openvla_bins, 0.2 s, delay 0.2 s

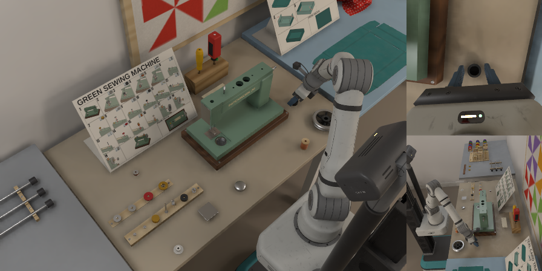R 376 -151 1724, -30 39 87, 61 -63 49, 48. Base. Camera 2079, 0 -61 -79

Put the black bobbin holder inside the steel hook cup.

128 128 128 128 128 128 14 128 128 128
